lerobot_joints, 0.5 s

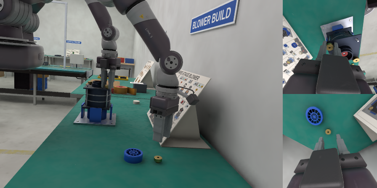R joints 27 59 22 60 -1 39 -153, 501 -417 87, -1 0 -100, 81 58 -1, 43. L joints -33 34 26 88 0 32 -100, 412 -42 177, 0 0 -100, -74 68 0, 24. Torso joints 805. Base. Camera 188 -964 326, 38 91 -18, 92 -37 9
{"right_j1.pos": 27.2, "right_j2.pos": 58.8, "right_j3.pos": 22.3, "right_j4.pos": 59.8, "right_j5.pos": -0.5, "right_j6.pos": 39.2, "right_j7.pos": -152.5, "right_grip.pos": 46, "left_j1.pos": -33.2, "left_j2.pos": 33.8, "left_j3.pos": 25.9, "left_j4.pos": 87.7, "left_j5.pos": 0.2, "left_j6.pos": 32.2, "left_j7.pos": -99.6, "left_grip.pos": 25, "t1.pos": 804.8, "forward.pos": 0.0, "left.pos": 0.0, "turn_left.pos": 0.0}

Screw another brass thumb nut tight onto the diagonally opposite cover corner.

{"right_j1.pos": 27.2, "right_j2.pos": 58.9, "right_j3.pos": 22.2, "right_j4.pos": 59.7, "right_j5.pos": -0.5, "right_j6.pos": 39.3, "right_j7.pos": -152.6, "right_grip.pos": 46, "left_j1.pos": -33.2, "left_j2.pos": 33.6, "left_j3.pos": 26.4, "left_j4.pos": 87.9, "left_j5.pos": -0.1, "left_j6.pos": 31.6, "left_j7.pos": -160.6, "left_grip.pos": 0, "t1.pos": 804.6, "forward.pos": 0.0, "left.pos": 0.0, "turn_left.pos": 0.0}
